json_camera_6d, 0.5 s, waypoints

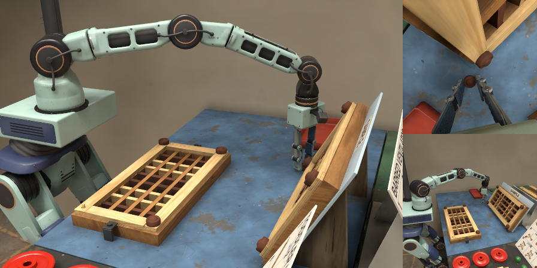R 304 81 1429, 3 92 38, -81 25 -53, 33. Base. Camera 658, -3 -92 -38
{"arm": {"position": [0.304, 0.081, 1.429], "rotation": [0.582, 0.295, -0.758, -0.813, 0.249, -0.527], "gripper": 0.033}, "base": [0.000, 0.000, 0.000]}

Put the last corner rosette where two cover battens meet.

{"arm": {"position": [0.299, 0.034, 1.408], "rotation": [0.582, 0.295, -0.758, -0.812, 0.249, -0.527], "gripper": 0.000}, "base": [0.000, 0.000, 0.000]}
